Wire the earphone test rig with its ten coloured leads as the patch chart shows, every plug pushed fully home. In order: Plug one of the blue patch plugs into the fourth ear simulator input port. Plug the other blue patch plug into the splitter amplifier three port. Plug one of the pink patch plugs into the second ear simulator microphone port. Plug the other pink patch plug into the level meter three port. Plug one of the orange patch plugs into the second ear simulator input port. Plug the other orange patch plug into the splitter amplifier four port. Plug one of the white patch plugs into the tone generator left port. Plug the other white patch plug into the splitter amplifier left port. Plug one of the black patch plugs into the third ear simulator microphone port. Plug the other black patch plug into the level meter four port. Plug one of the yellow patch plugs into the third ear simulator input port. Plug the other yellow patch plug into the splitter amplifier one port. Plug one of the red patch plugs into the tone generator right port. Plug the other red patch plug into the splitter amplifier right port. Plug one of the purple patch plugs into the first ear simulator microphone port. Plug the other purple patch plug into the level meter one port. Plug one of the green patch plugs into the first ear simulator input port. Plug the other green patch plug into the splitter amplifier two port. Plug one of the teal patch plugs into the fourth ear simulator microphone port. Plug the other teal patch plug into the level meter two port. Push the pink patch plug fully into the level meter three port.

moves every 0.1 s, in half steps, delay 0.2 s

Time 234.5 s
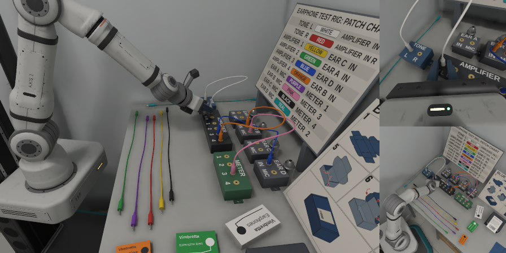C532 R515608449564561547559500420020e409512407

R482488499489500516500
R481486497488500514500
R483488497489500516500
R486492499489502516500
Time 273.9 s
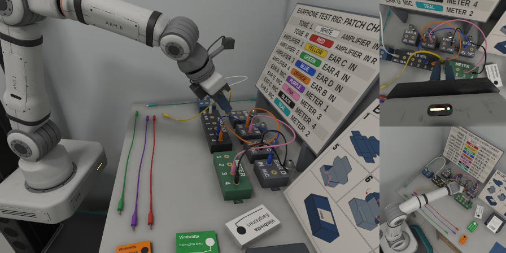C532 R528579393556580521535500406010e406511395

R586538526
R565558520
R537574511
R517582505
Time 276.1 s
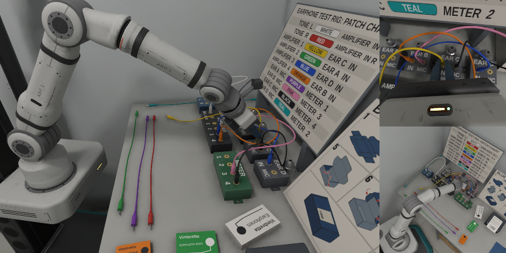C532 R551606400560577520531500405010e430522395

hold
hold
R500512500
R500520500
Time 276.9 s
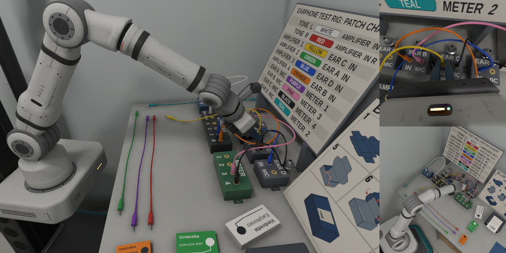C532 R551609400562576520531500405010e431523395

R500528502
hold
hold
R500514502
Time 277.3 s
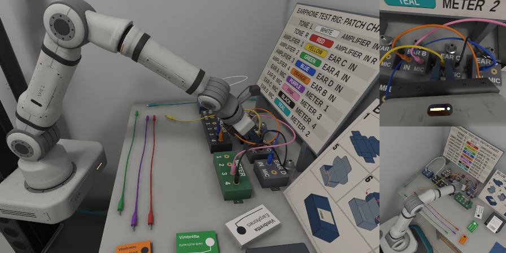C532 R551610400562576520531499405010e432523395

R500504502
R500502500
R500502500500500502510
hold
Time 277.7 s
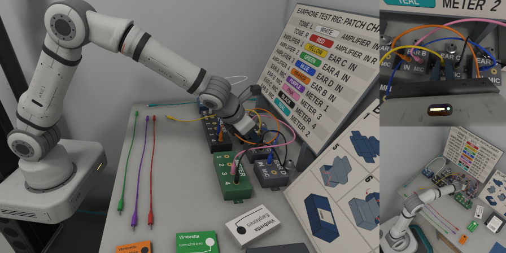C532 R551610400561577520531500405010e431523395

hold
hold
hold
hold
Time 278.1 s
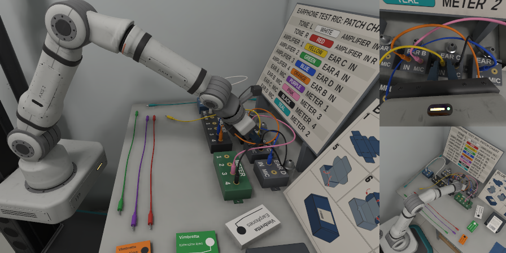C532 R551610400560577520531500405020e432523395

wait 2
R485480497
R468460492498502502500
R448446483496508509500
R439444479495514519500
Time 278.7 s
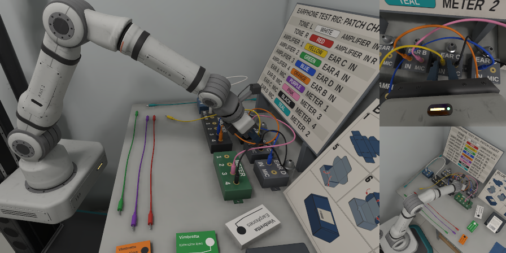C532 R549608400560577520531500405020e430522395

R428440477495518525500
R422438474493522530500
R418440477494524532500
R419444481494524534500
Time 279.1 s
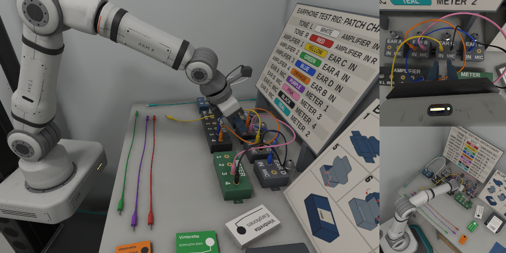C532 R535595395550586511521500402020e419515396

R419452491496524533500
R418464505498524533500
R417478522500524533500
R415490536502524532500
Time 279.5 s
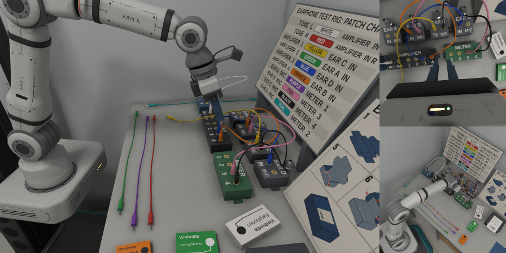C532 R518584392530595501504500400020e409511397

R414500551504524534500
R415508559504524534500
R420514562506524533500
R427516565508524533500
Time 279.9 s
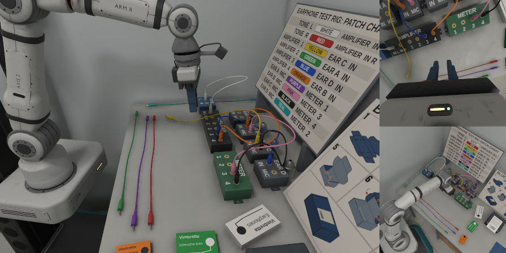C532 R497582402504600499484500401020e402509400

R442520568508524533500
R456526571510522531500
R476534576512522530500
R490538579514524530500
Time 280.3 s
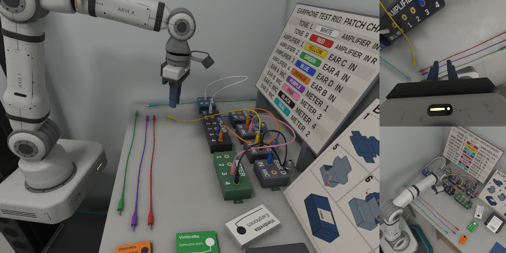C532 R484587416482598506467500406020e404510403

R507544582516524530500
R520548584518524529500
R528550582517522527500
R529548578517520523500
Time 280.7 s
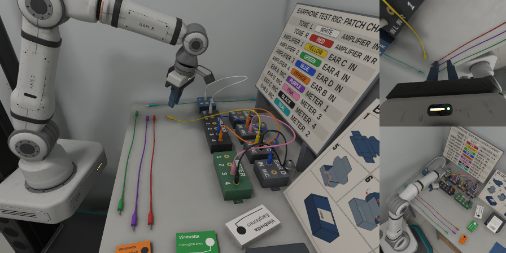C532 R484594431466592518453500412020e413513405

R522536561514516518500
R516524542510512512500
R508512521
hold
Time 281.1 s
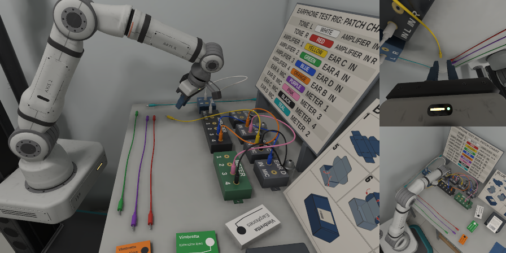C532 R489603446455583532441499419020e428521410

hold
hold
hold
R500500500
hold
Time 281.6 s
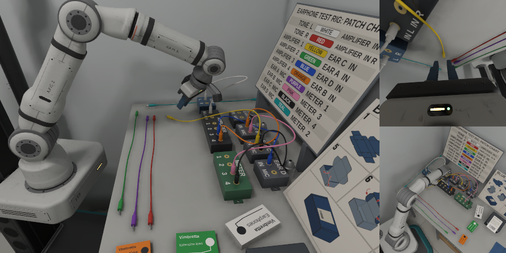C532 R490604448454582534440500420020e430523410

hold
R493508503503502506500
R485520509508502511500
R476532515513500516500
R469540518514500518500
R466546523511500514500
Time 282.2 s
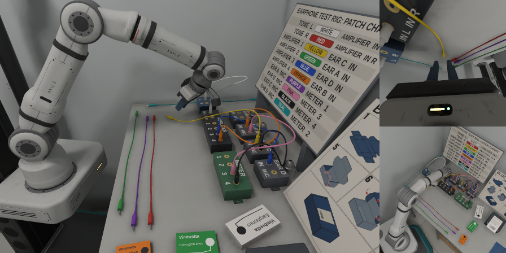C532 R487607449450578538439500420020e432523410

R464546527505500507500
R470538524
R477530517
R487524508
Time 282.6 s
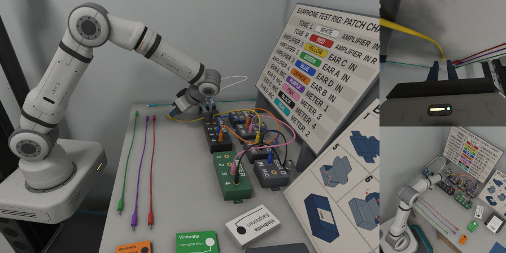C532 R479617455444571542439500420020e435526412

R493520505
hold
R498506502500500500480
hold
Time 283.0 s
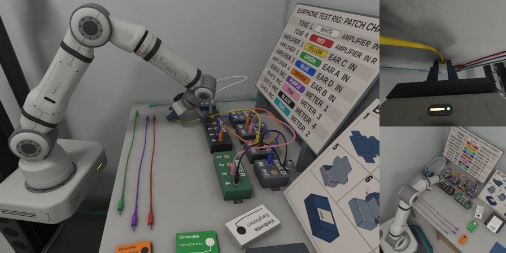C532 R478621456444571542439500420020e435526413

hold
hold
hold
hold
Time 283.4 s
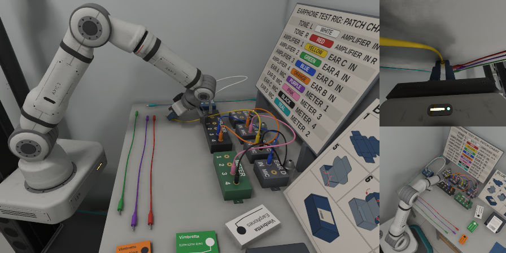C532 R477621456444571542440499420011e435526413

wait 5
R504488499497500494500
R507470497494498489500
R509454494488494482500
R511454492483490475500
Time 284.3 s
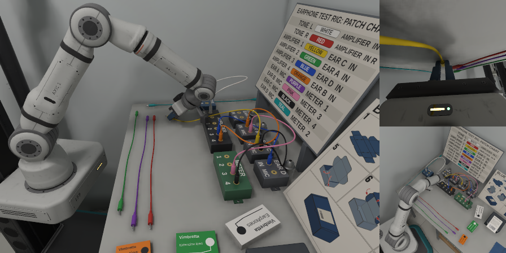C532 R478619455445573541440500420010e433525413

R515460491478490472500
R516464489478490472500
R522470486480490471500
R525476481482490469500
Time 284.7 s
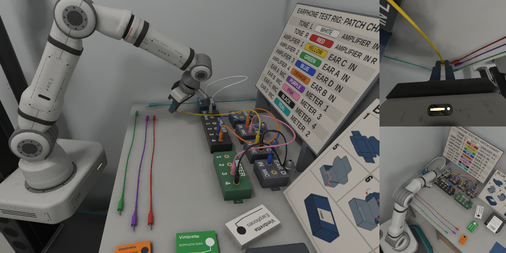C532 R480611454456585530444500417010e425520413

R528480478482490469500
R530482478482490469500
R534482477482490469500
R532482478484490468500
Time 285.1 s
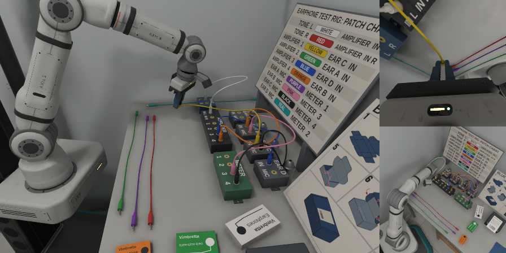C532 R485606450475596515451500413010e418516414

R532482476484490466500
R534482475484490466500
R534482477485490466500
R534484477485490466500
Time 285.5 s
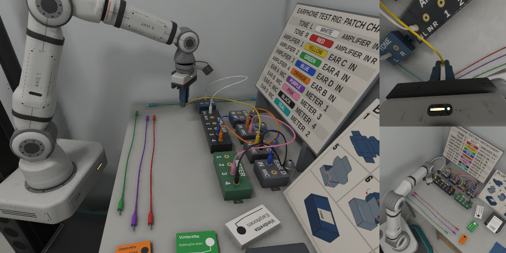C532 R494601445501600500459500409010e410513413

R532482476485490466500
R532482478488490468500
R532484478488490468500
R532484478487490466500
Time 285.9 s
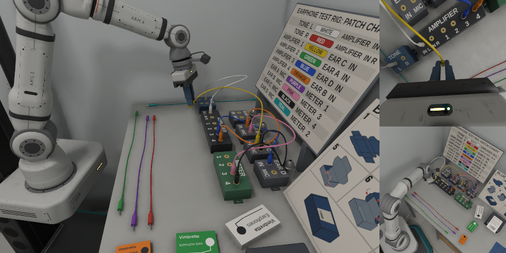C532 R501598440526596491466500406010e404510411

R532484478489490463500
R532486478489490465500
R533496480489490465500
R532506486492492467500
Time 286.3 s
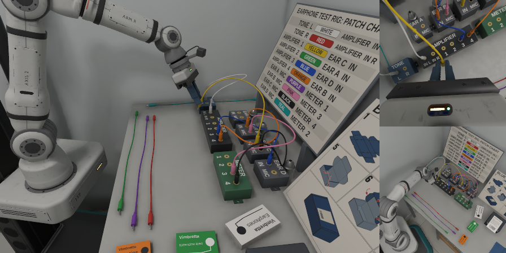C532 R508594435550586486473500404010e399509409

R531520490495494474500
R533534492497494482500
R531538494
R526530495
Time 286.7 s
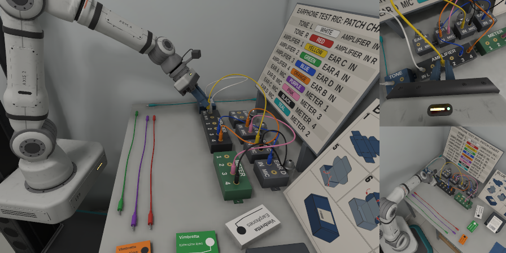C532 R514596432566574485478500402010e399509409

R515516495
hold
hold
hold
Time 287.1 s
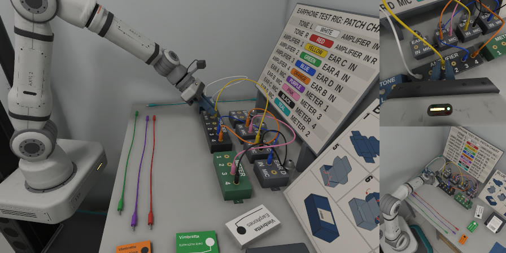C532 R520603431569571486480500402010e405511411

hold
hold
hold
R500508500
R498516502
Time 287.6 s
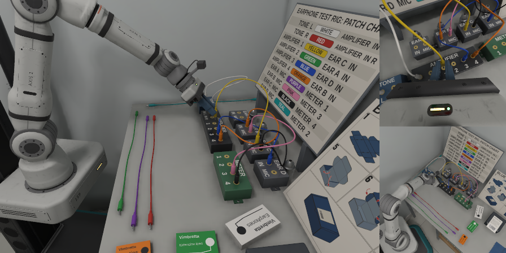C532 R520603431569571486480500402010e405511411

R498518502
R498514500
R500514498
R500514498
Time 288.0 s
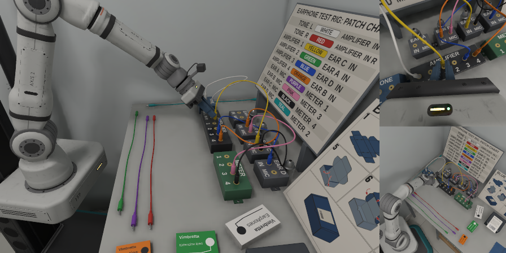C532 R519605431569571486480500402010e406511412

R500512500
hold
hold
hold
